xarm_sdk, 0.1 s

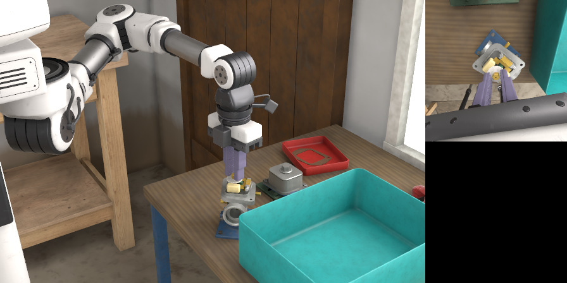R 588 -116 135, -1 0 -100, 20 -98 0, 17. Base. Camera 25 -997 758, 44 76 -47, 86 -52 -3
arm.set_servo_cartesian([587.7, -116.4, 134.6, -179.9, 0.7, 11.3])
arm.set_gripper_position(132)
base.move(0.0, 0.0, 0.0)

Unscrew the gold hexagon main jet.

arm.set_servo_cartesian([587.7, -116.2, 134.3, -180.6, 0.7, -17.7])
base.move(0.1, 0.0, 0.0)
